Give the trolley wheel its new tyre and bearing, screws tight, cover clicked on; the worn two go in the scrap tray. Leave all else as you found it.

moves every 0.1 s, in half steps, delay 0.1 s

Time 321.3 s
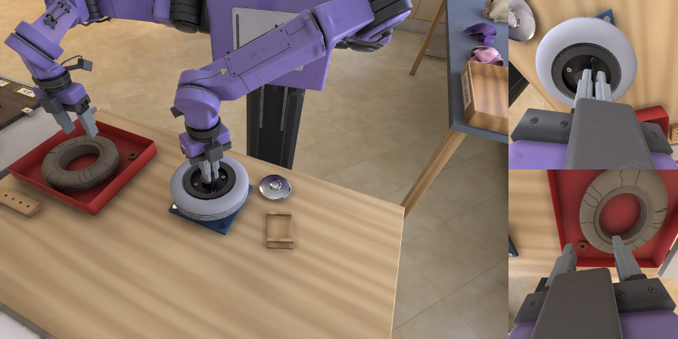C547 R394621391500600500402500522057e383571475 L477628361500600500417500444008e552541382

L506500502500596500500e521530478
L506500502500634500500
L507500500500648500500e531550468
L508500499500652500500
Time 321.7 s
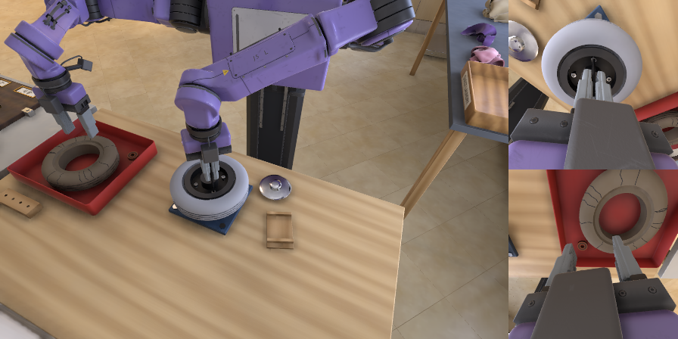C547 R393621391500600500402500522057e383571475 L478628362500600500402500480008e555544380

L508500499500656500500e528556471
L507500497500656500500
L506500495500656500500e524558477
L505500493500656500500e518556481
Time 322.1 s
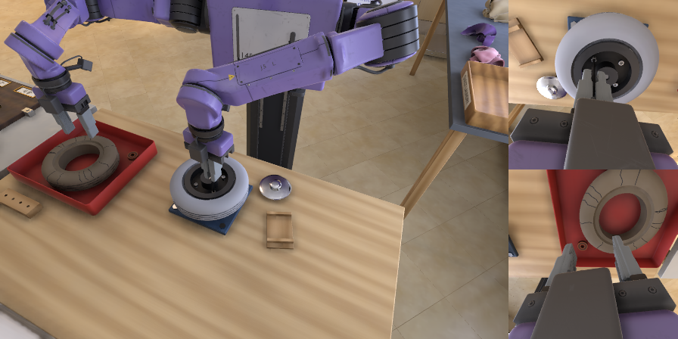C547 R393621391500600500402500522057e383571475 L479628362500600500419500559008e559552375

L505500493500658500500e514556483
L502500494500658500500e514552488
L500500493500658500500e510556490
L500500493499656502500
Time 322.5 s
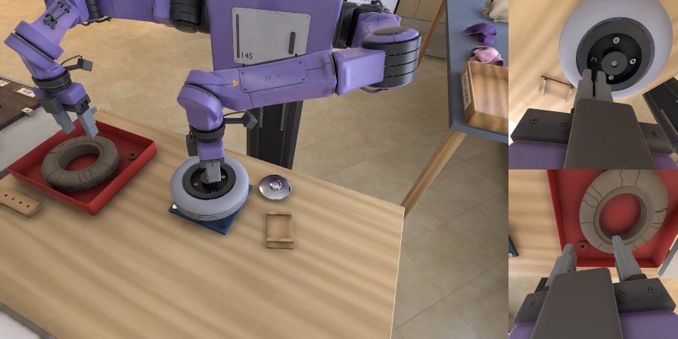C547 R394621391500600500402500522057e383571475 L480628361500600500492500600008e562561372

L497500493499656502500e502552494
L496500495499656502500
L495500494500658500500e497554498
L493500495500658500500e494554501
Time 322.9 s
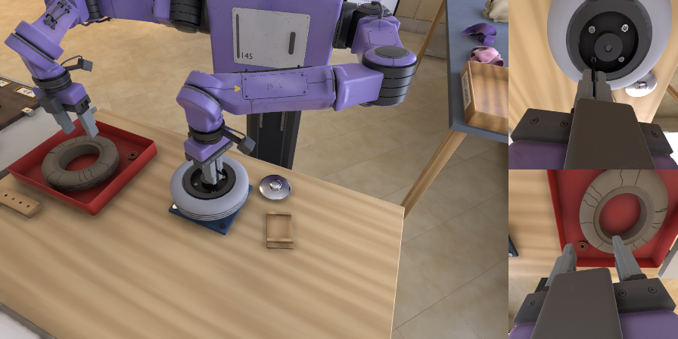C547 R394621391500600500402500522057e383571475 L479628359500600500570500572008e563569371

L492502497500658500500e493554503
L493502500500656500500e492550504
L493502503500656500500
L495502504500656500500e491546506
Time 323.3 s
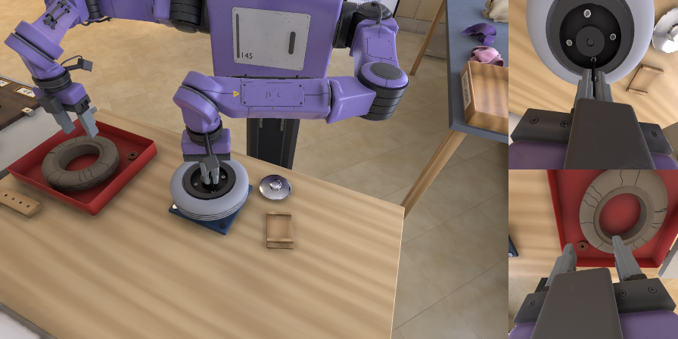C547 R394621391500600500402500522057e383571475 L478628359500600500600500494008e561577372

L495502504500658500500
L495502507502658501500e491546509
L495500507502650501500e490546510
L497500505500610500500
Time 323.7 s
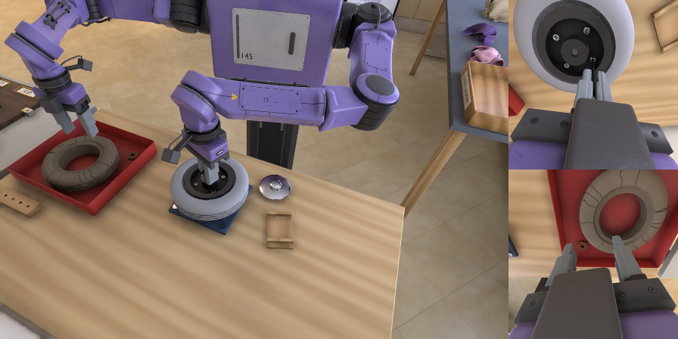C547 R393621391500600500402500522057e383571475 L477628359500600500561500421008e560584372

L498500503500564500500
hold
L500500500
hold
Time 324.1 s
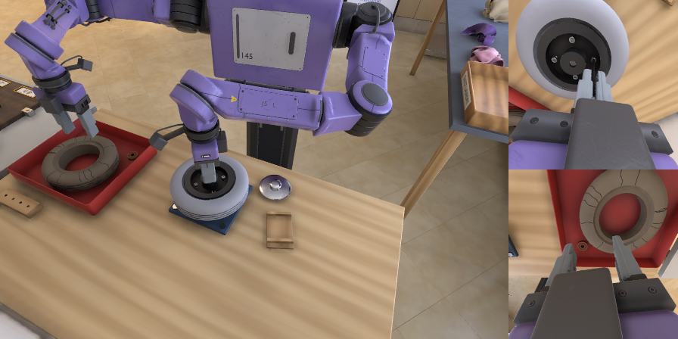C547 R394621391500600500402500522057e383571475 L477628360500600500519500402008e558588373

hold
L502500501499528502500
L500500503499556502500e499520504
L502500504500580500500
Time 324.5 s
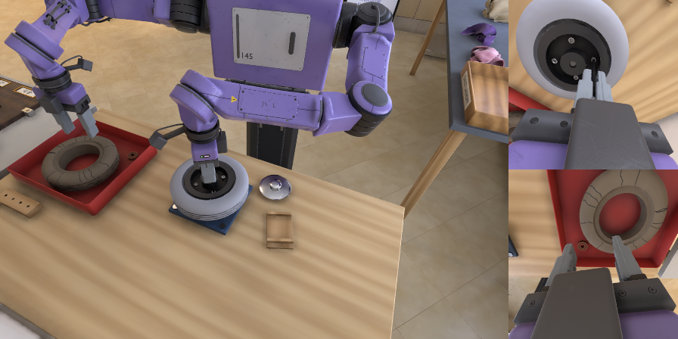C547 R394621391500600500402500522057e383571475 L477628360500600500515500401008e558588374

L501500506500584500500
L500502503500564500500
L500502503
hold
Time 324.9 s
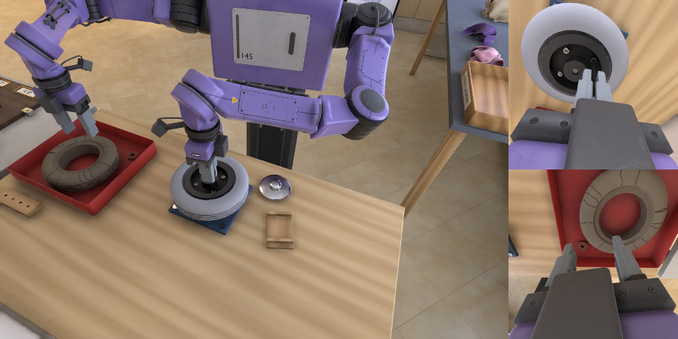C547 R394621391500600500402500522057e383571475 L477628361500600500474500404008e558591374

hold
hold
hold
L500500500500486500500e499502502
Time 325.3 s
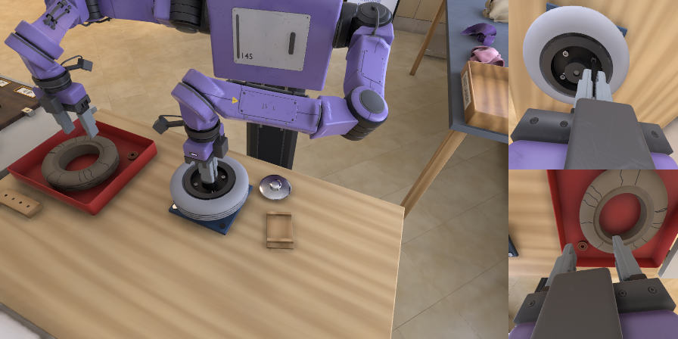C547 R394621391500600500402500522057e383571475 L477628361500600500467500406008e558592374

L500498500500476500500
L500492500500476500500
L500486500500476500500
L500486497500446500500
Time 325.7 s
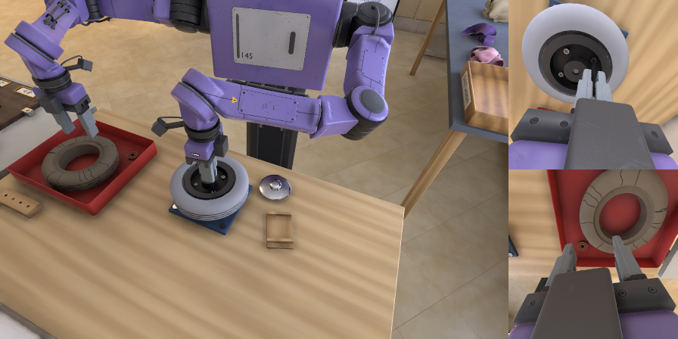C547 R394621391500600500402500522057e383571475 L477628361500600500477500403008e558591374

L501490496500406500500e506470492
L501496491500374500500e507462490
L503498492500356500500e511460491
L505498493500350500500e511456491
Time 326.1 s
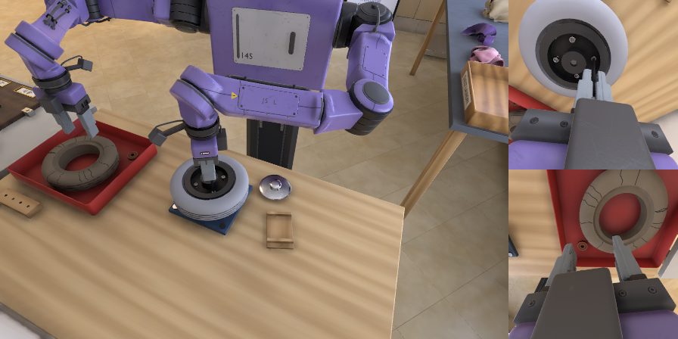C547 R394621391500600500402500522057e383571475 L477626360500600500526500403008e559587373

L506498495500348500500e513456492
L506500495500346500500e512458494
L507500497502346501500e512452494
L507500497500346500500e511452495
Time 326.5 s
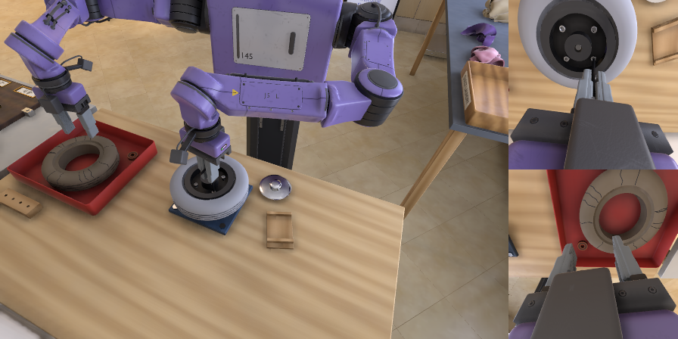C547 R394621391500600500402500522057e383571475 L478626359500600500589500454008e560580372

L508498499500346500500
L509498501500346500500e508452499
L508498503500346500500e507454500
L507500505502346501500e506454502
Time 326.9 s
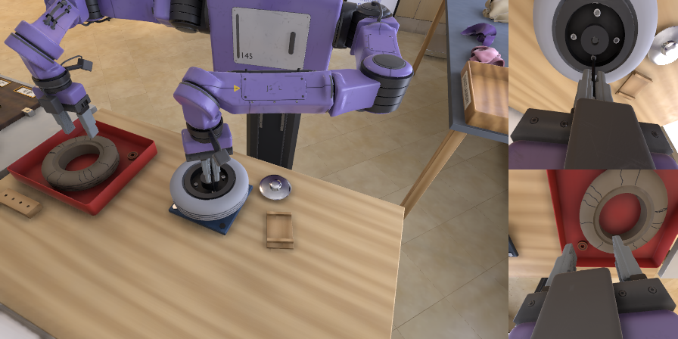C547 R394621391500600500402500522057e383571475 L479626359500600500594500535008e562572371

L505500506502346501500e502448504
L505500506502346501500e498446506
L503498507500346500500e494448508
L501500508501346498500
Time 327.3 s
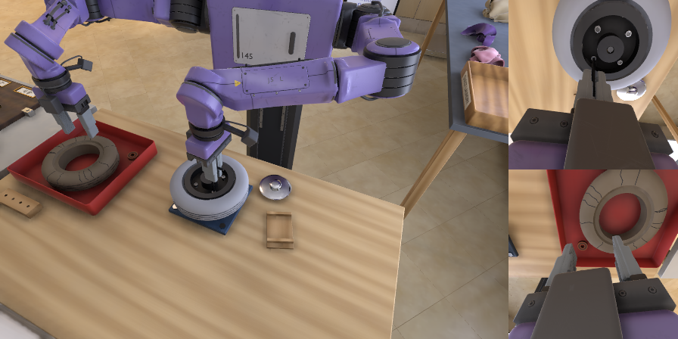C547 R394621391500600500402500522057e383571475 L480626360500600500537500593008e563564372

L500500507501346498500e490446515
L498500506500346500500e487450515
L497498505500354500500
L498498503502392501500
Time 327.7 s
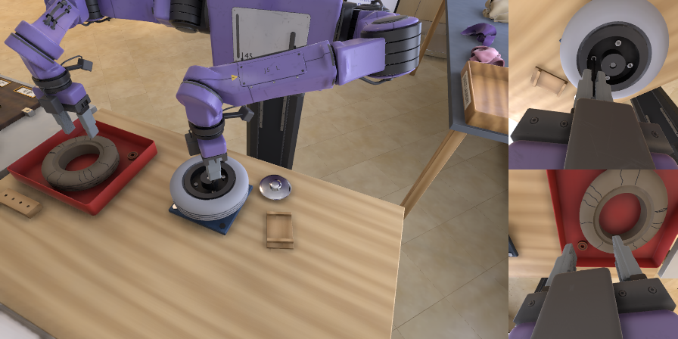C547 R394621391500600500402500522057e383571475 L479626361500600500456500590008e561556374

hold
L500500500500472500500
hold
hold
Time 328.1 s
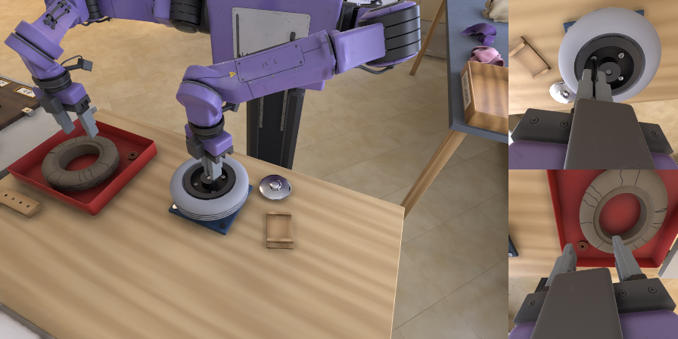C547 R394621391500600500402500522057e383571475 L479626361500600500427500568008e560551375

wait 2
L500500500
L498502499
L498508499
L500512500
L500512500
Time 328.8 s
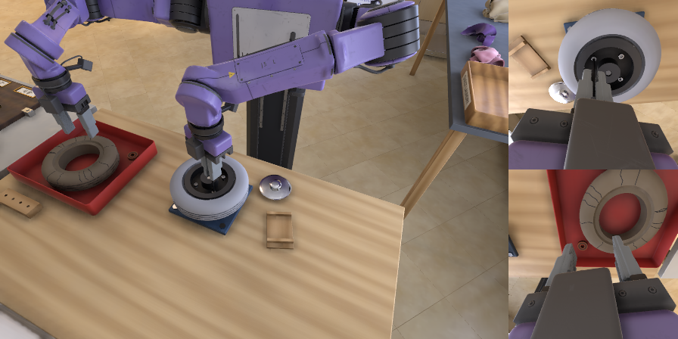C547 R394621391500600500402500522057e383571475 L479627361500600500426500567008e559551376

hold
hold
hold
hold
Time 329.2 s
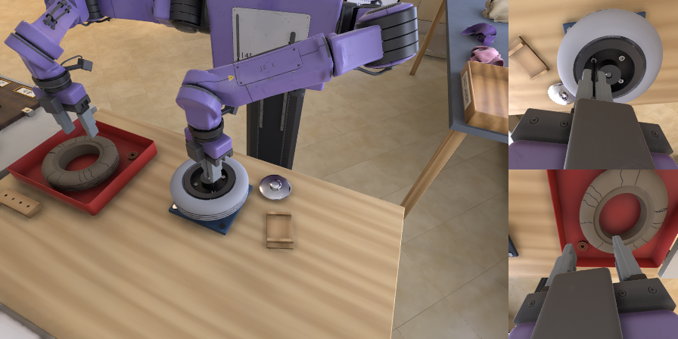C547 R394621391500600500402500522057e383571475 L479628361500600500426500567008e559552375

L501500498500542500500e507518493
L504500498500582500500
L503500495500604500500e518540486
L503500495500598500500
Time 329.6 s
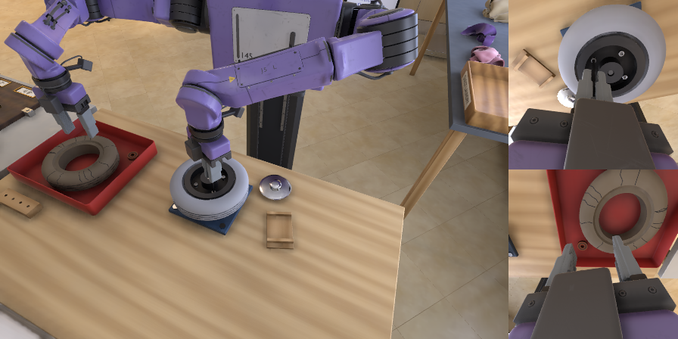C547 R393621391500600500402500522057e383571475 L479628361500600500445500583008e559554375

L502500497500570500500
hold
hold
hold
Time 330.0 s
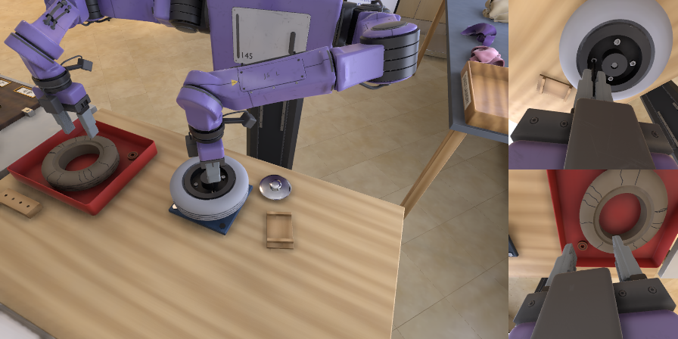C547 R394621391500600500402500522057e383571475 L479628361500600500478500598008e561558373

hold
hold
L500500500500528500500
L500500497500556500500e506524495
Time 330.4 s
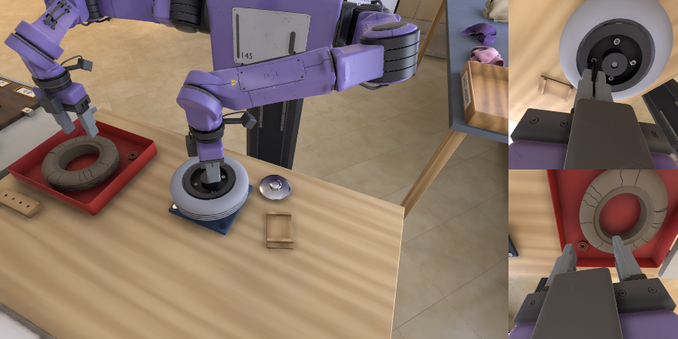C547 R394621391500600500402500522057e383571475 L479628361500600500480500598008e561558373

L500500497500580500500
L501500496500584500500
L500500497500564500500
hold
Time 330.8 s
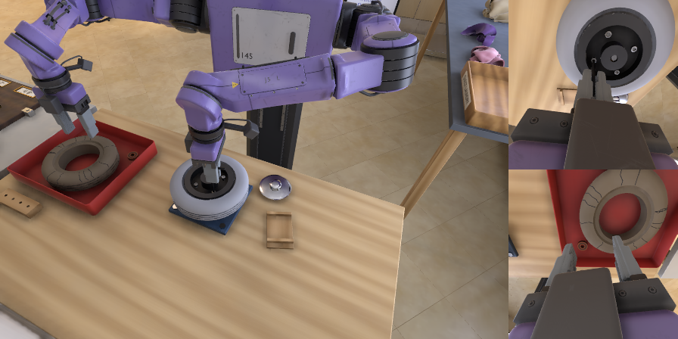C547 R394621391500600500402500522057e383571475 L479628360500600500520500598008e561562372

hold
hold
hold
hold
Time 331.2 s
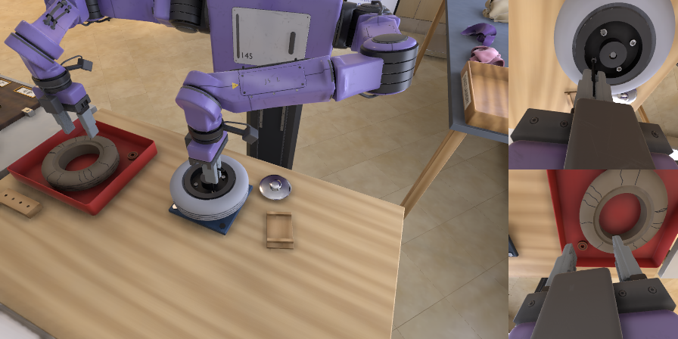C547 R394621391500600500402500522057e383571475 L479628360500600500530500595008e561563372

L501500498499528502500e505516496
L500500497499556502500
L500500497502580501500
L500500497500584500500e502530497
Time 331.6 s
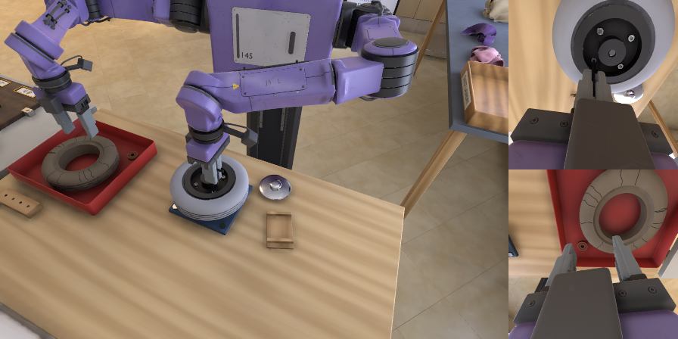C547 R394621391500600500402500522057e383571475 L479628360500600500546500589008e562565372

L500500497500564500500
hold
hold
hold
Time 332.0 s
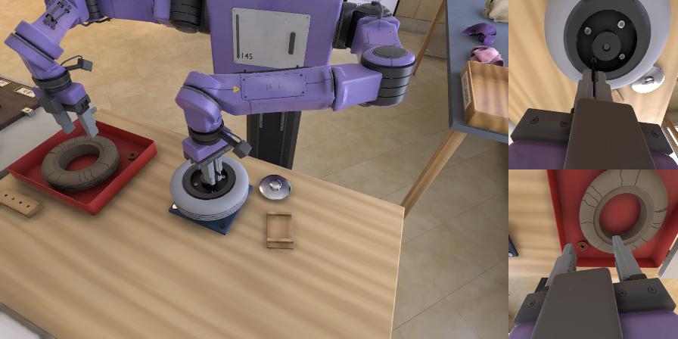C547 R393621391500600500402500522057e383571475 L479628359500600500572500570008e562568372

hold
hold
L498500499500528500500
L498500499500556500500e498520499
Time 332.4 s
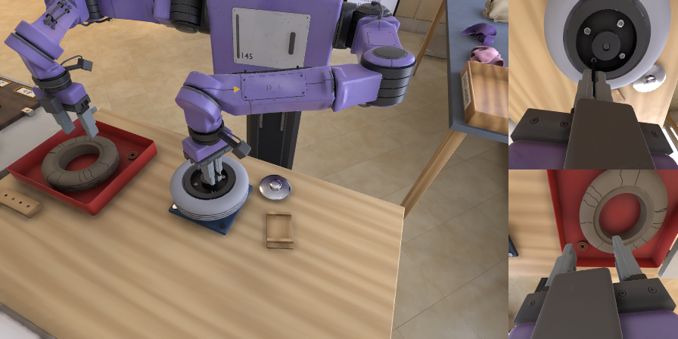C547 R394621391500600500402500522057e383571475 L479628359500600500573500568008e562569371

L498500499500580500500
L497500500500584500500
L497500500500564500500
hold
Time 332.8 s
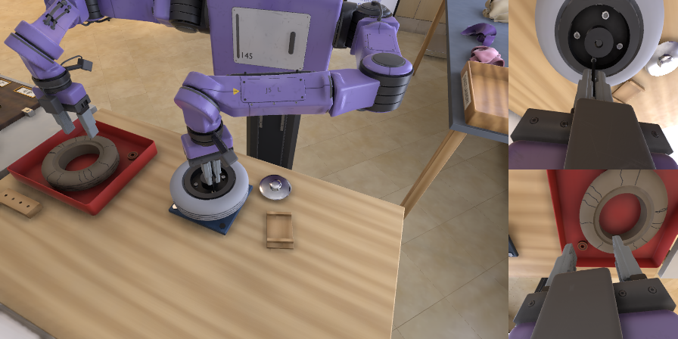C547 R394621391500600500402500522057e383571475 L479628359500600500594500535008e562571371

hold
hold
hold
hold
L500500500500528500500e501516498
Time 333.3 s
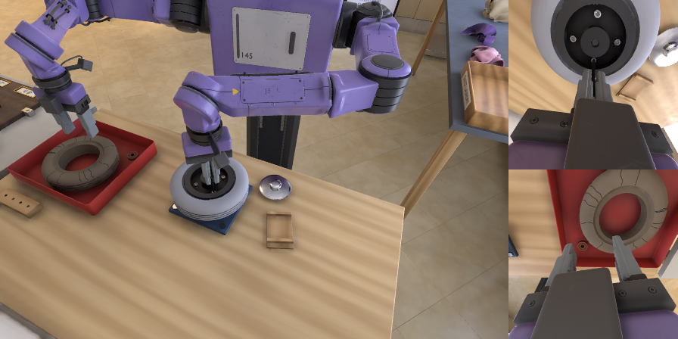C547 R394621391500600500402500522057e383571475 L478628359500600500597500525008e561572371

L498500499500556500500
L497500500500580500500
L496500499502584501500e496532502
L497500500500564503500
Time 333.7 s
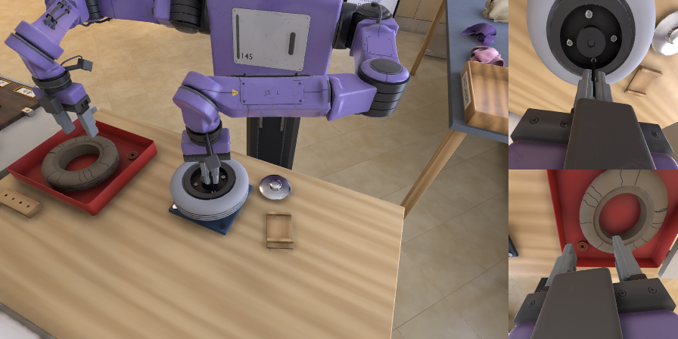C547 R393621391500600500402500522057e383571475 L478628359500600500600500502008e561575371

hold
hold
hold
hold
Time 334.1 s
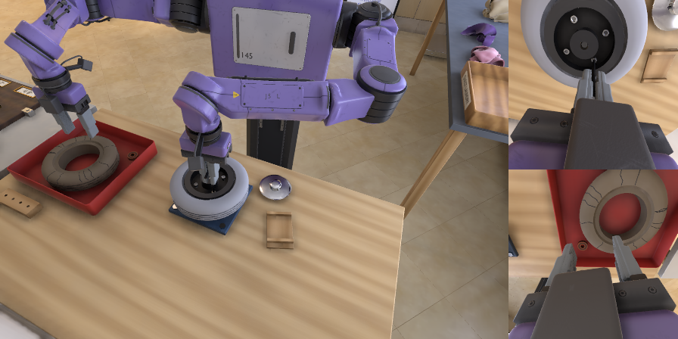C547 R394621391500600500402500522057e383571475 L478628359499600500597501475008e561578372

hold
L500500500500528500500
L497500500498556499500
L497500500498580499500e490520503
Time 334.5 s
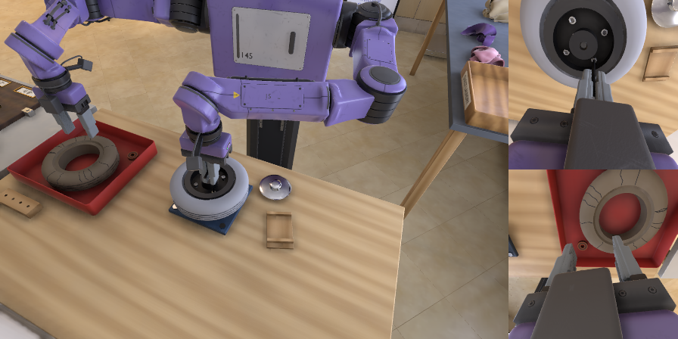C547 R394621391500600500402500522057e383571475 L478628359499600500595501468008e561578372

L496500502500584500500
L499500502500564500500
hold
hold
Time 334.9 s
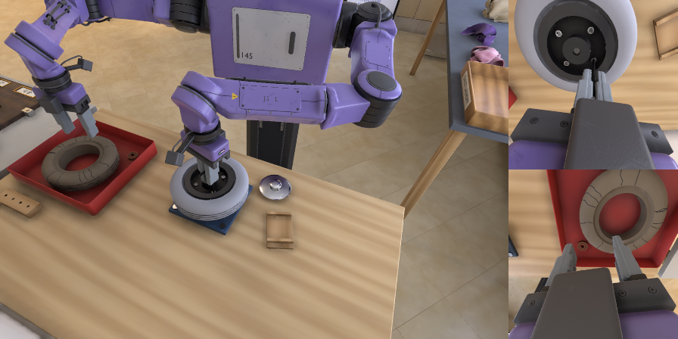C547 R394621391500600500402500522057e383571475 L477628359500600500575500433008e560581372

hold
hold
hold
L499500502500528500500e496514502
L499500502500556500500
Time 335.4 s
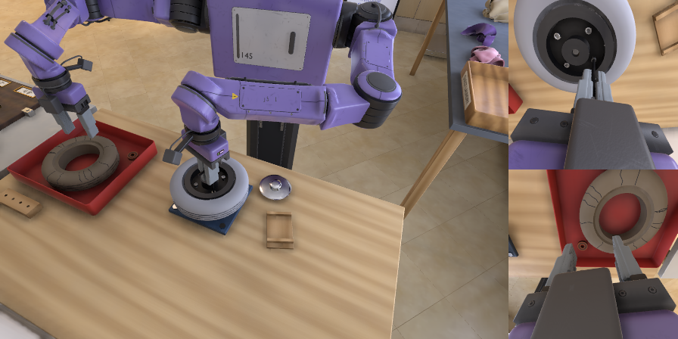C547 R394621391500600500402500522057e383571475 L477628359500600500572500430008e560582372

L498500503500580500500
L498500503500584500500e494526505
L499500502500564500500
hold
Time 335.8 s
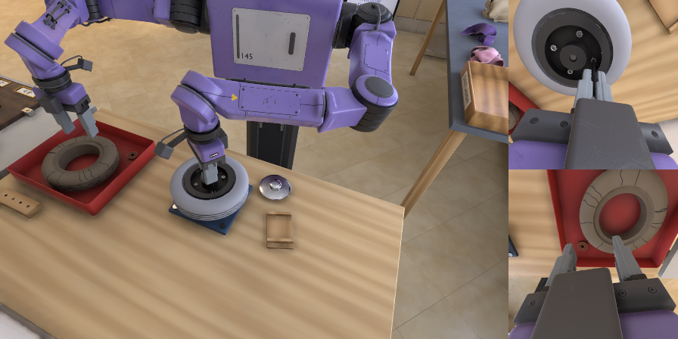C547 R394621391500600500402500522057e383571475 L477628360500600500544500410008e559584373

hold
hold
hold
hold
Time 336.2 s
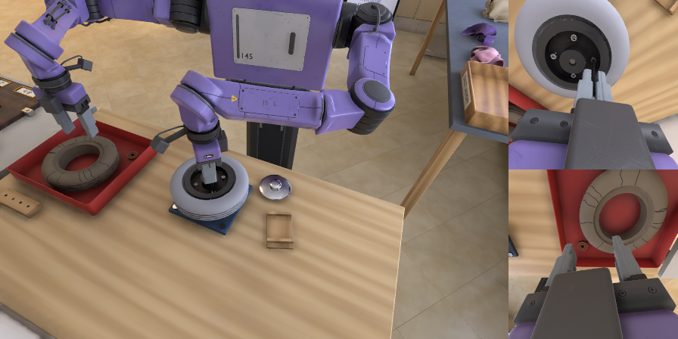C547 R394621391500600500402500522057e383571475 L477628360500600500529500404008e559586373

L500498503500528500500
L500498503500556500500e497518505
L499498504500580500500
L499500504500584500500
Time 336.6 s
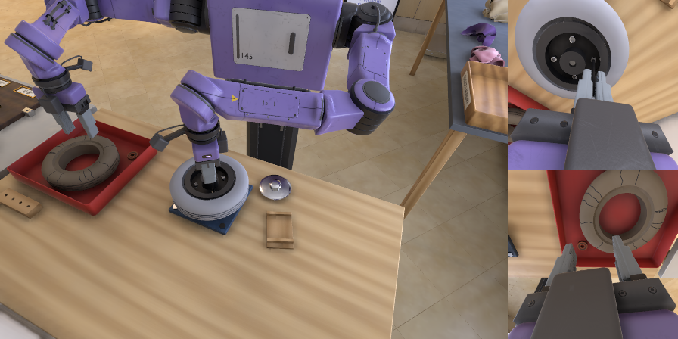C547 R393621391500600500402500522057e383571475 L477628360500600500518500402008e559587373

L500500503500564500500
hold
hold
hold
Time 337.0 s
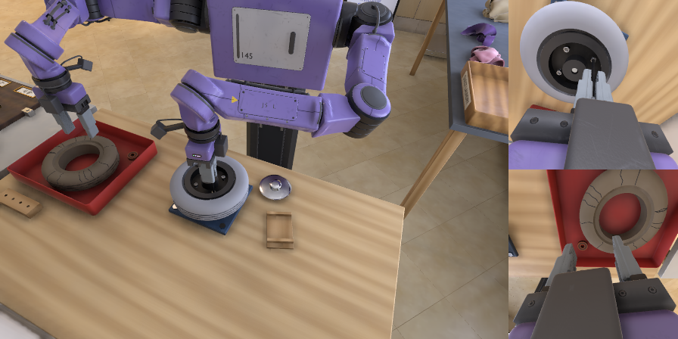C547 R394621391500600500402500522057e383571475 L477628360500600500481500402008e558590374

hold
hold
L500500500500488500500
L500498500500476500500e500500500
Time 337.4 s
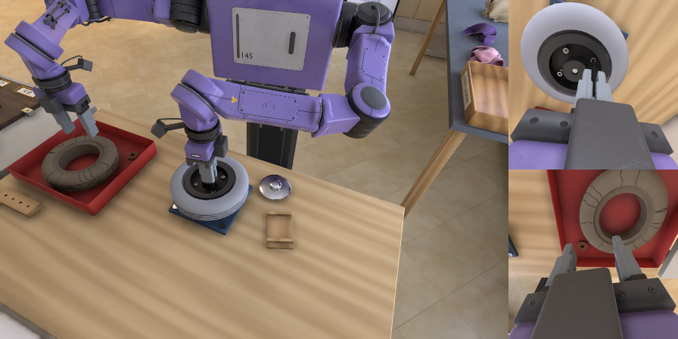C547 R394621391500600500402500522057e383571475 L477628360500600500479500402008e558590374

L500492500500476500500
L500486500500476500500
L501486498500446500500
L501490496500406500500e506464492
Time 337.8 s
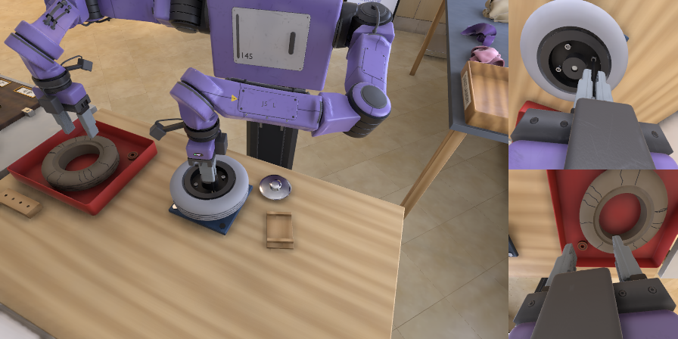C547 R394621391500600500402500522057e383571475 L477627360500600500492500400008e558589374

L502496494500372500500e509460491
L505498493500356500500
L505498493500350500500e510456493
L505498496500348500500e512454494
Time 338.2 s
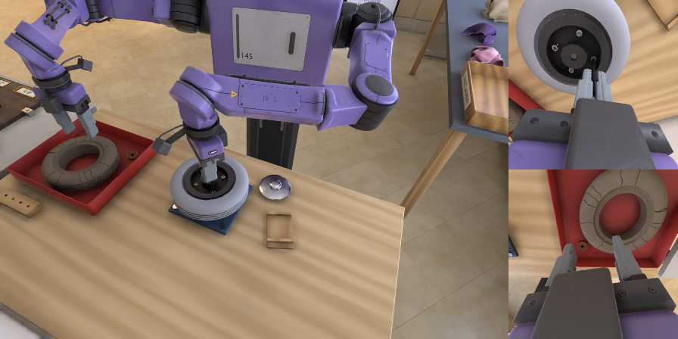C547 R394621391500600500402500522057e383571475 L477626360500600500555500417008e559583372

L505498496500346500500e511456495
L507500497500346500500
L507500500500346500500e507454497
L507498500500346500500
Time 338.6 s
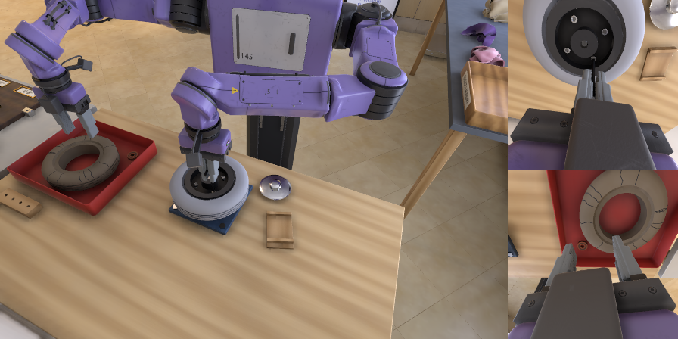C547 R394621391500600500402500522057e383571475 L478626359500600500599500485008e561576372

L506498502500346500500e509452501
L506498502500346500500
L505500503502346501500e502452504
L504500505500346500500e503450507
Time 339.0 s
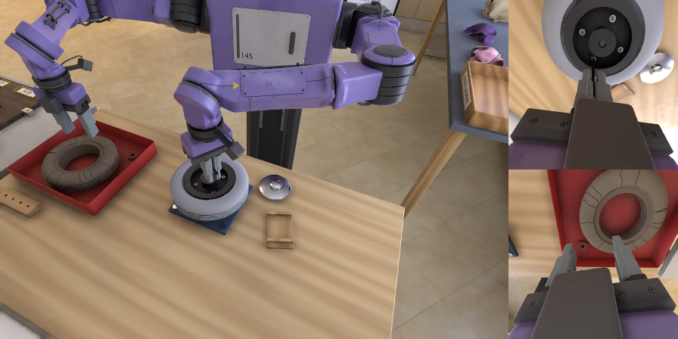C547 R394621391500600500402500522057e383571475 L479626359500600500578500563008e562568372

L503500507500346500500e497454508
L503498507500346500500
L500498507502346501500e491448513
L500498507502346501500e490448515
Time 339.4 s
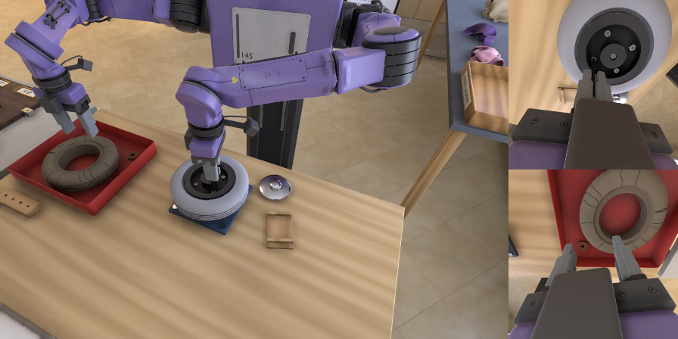C547 R394621391500600500402500522057e383571475 L479626360500600500505500600008e562560373

L498500506502346501500
L499500504500354500500e482452519
L499500502500392500500
L499498502500436500500
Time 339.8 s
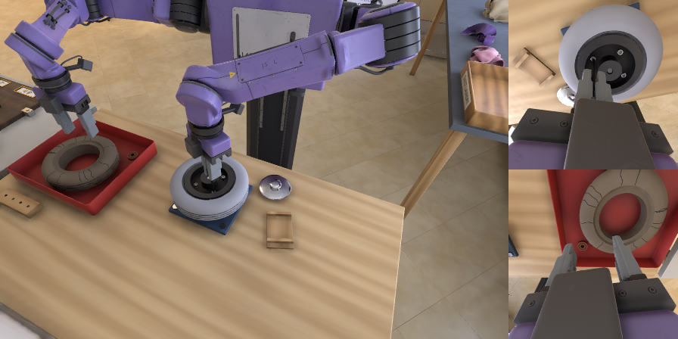C547 R394621391500600500402500522057e383571475 L479626361500600500431500572008e560552375

hold
L500500500
hold
hold
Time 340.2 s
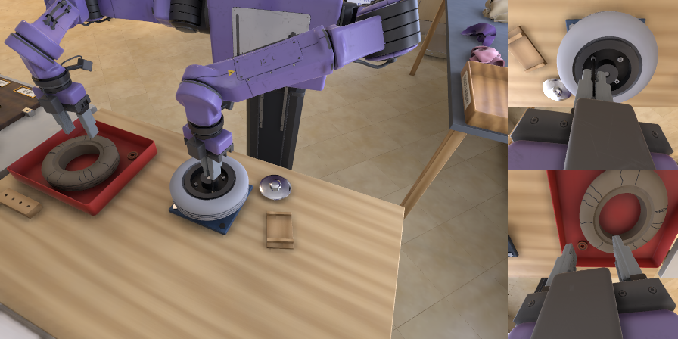C547 R394621391500600500402500522057e383571475 L479626361500600500418500558008e559549377

hold
L500506500
L500512500
L502514501
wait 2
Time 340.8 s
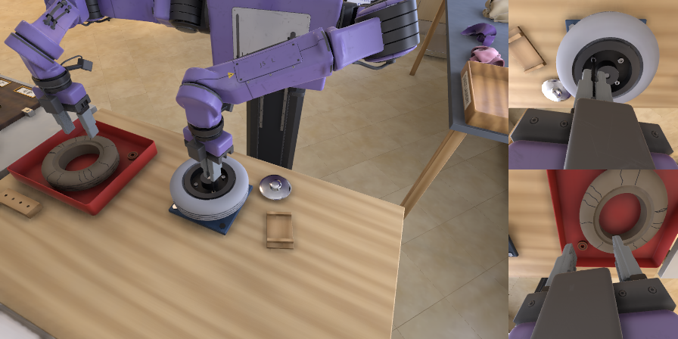C547 R394621391500600500402500522057e383571475 L479628361500600500418500558008e558550376

L500500500
hold
hold
L501500498500542500500
L502500497500582500500e512532487
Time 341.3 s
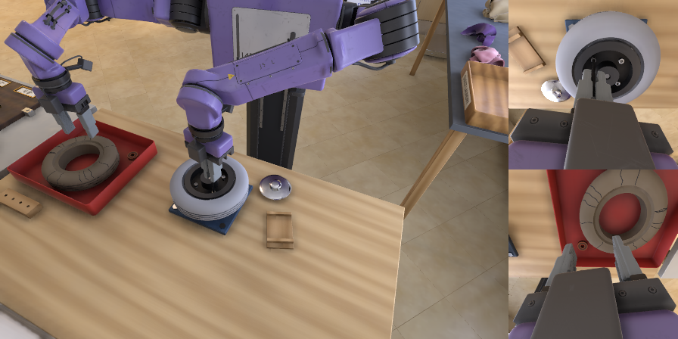C547 R394621391500600500402500522057e383571475 L479628361500600500419500558008e558550376

L502500497500604500500
L503500495500600500500
L502500497500570500500
L501500498500540500500
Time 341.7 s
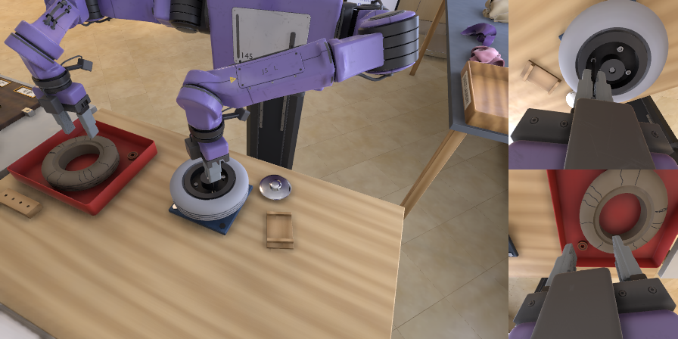C547 R394621391500600500402500522057e383571475 L479628361500600500457500590008e560554375

hold
hold
L500500500499506502500
hold
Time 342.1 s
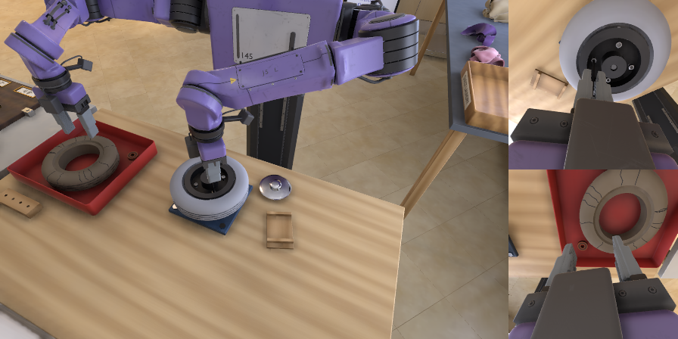C547 R394621391500600500402500522057e383571475 L479628361500600500467500594009e560556374

hold
hold
L500500500502532501500e505518493
L501500498502560501500
